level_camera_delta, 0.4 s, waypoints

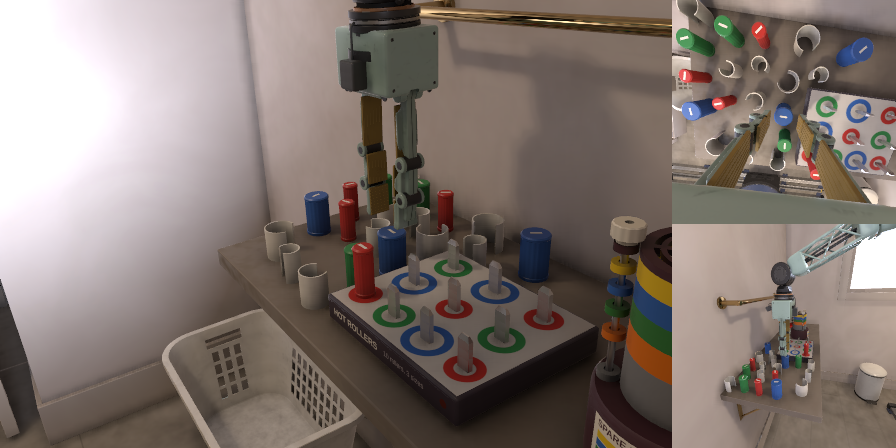R 56 327 791, 0 100 0, 51 0 -86, 54. Camera 439, -3 41 91, 100 7 0

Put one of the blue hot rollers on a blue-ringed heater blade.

R500542500500500500500
